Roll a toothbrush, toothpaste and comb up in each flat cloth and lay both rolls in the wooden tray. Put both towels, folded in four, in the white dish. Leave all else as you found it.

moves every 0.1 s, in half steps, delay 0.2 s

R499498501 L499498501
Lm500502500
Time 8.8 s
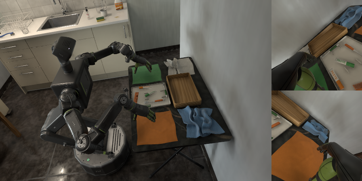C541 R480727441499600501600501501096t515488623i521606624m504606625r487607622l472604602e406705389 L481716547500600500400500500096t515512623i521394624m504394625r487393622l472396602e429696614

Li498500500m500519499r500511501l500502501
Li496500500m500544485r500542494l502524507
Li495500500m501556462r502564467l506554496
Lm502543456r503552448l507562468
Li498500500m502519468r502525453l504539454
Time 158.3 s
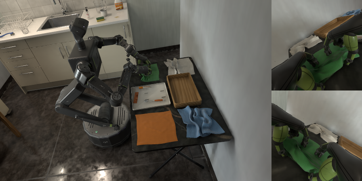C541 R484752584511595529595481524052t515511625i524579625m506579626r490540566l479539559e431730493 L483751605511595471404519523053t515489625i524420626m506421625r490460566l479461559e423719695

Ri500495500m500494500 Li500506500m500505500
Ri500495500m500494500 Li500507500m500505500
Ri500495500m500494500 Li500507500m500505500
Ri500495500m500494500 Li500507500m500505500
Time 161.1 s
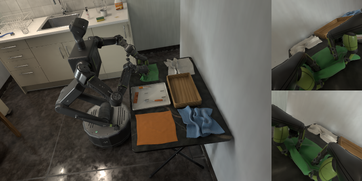C541 R484751584512595530595481524017t516516625i523543623m507554627r490541561l478540555e431730493 L483750605512595470405519523015t516481624i524453624m507448625r490459561l479460555e423719695

hold
hold
hold
hold
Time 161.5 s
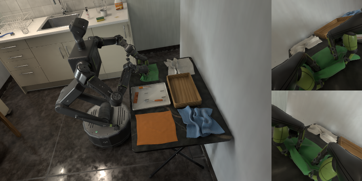C541 R484751584512595530595481523017t516516625i523543623m507553628r490541561l479540555e431730493 L483750605512595470404519523015t516481624i524453624m507448626r490459561l479460555e423719695

hold
hold
hold
hold
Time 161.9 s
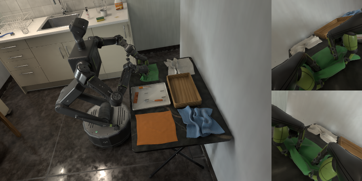C541 R484751584512595530595481523017t516516625i523543623m507553628r490541561l479540555e431730493 L483750605512595470404519523015t516481624i524453624m507448626r490459561l479460555e423719695

hold
hold
hold
hold
hold
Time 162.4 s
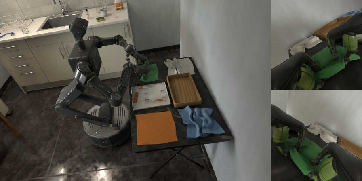C541 R484751584512595530595481523017t516516625i523543623m507553628r490541561l479540555e431730493 L483750605512595470404519523015t516481624i524453624m507448626r490459561l479460555e423719695

hold
hold
hold
hold
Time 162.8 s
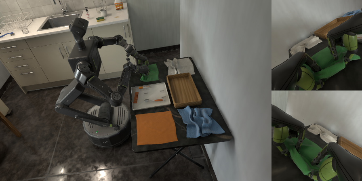C541 R484751584512595530595481524017t516516625i523543623m507553628r490541561l479540555e431730493 L483750605512595470404519523015t516481624i524453624m507448626r490459561l479460555e423719695

hold
hold
hold
hold
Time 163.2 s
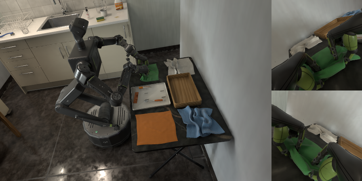C541 R484751584512595530595481524017t516516625i523543623m507553628r490541561l479540555e431730493 L483750605512595470404519523015t516481624i524453624m507448626r490459561l479460555e423719695

hold
hold
hold
hold
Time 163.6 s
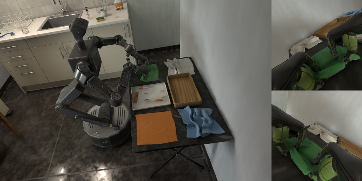C541 R484751584512595530595481524017t516516625i523543623m507553628r490541561l479540555e431730493 L483750605512595470404519523015t516481624i524453624m507448626r490459561l479460555e423719695

hold
hold
hold
hold
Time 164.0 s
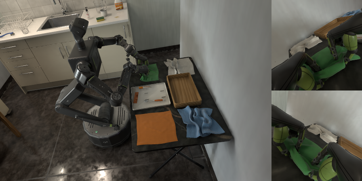C541 R484751584512595530595481524017t516516625i523543623m507553628r490541561l479540555e431730493 L483750605512595470404519523015t516481624i524453624m507448626r490459561l479460555e423719695

hold
hold
hold
hold
hold
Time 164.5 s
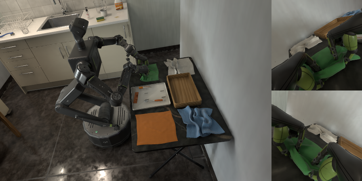C541 R484751584512595530595481524017t516516625i523543623m507553628r490541561l479540555e431730493 L483750605512595470404519523015t516481624i524454624m507448626r490459561l479460555e423719695

hold
hold
hold
hold
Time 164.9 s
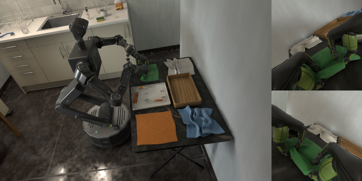C541 R484751584512595530595481524017t516516625i523543623m507553628r490541561l479540555e431730493 L483750605512595470404519523015t516481624i524454624m507448626r490459561l479460555e423719695

hold
hold
hold
hold
